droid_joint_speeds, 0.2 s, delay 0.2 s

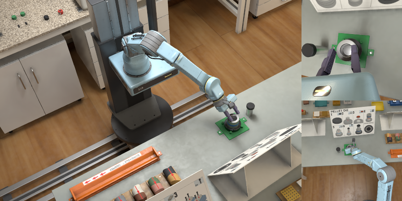R joints 9 45 38 98 85 -23 92, 700 183 85, 66 21 -72, 29 -96 -1, 42. Torso joints 475. Camera 1551 -581 1649, -57 25 -78, 48 87 -8

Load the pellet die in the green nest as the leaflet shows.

[-0.09, -0.10, 0.04, -0.10, 0.41, 0.04, -0.48, 0.12, -0.001]
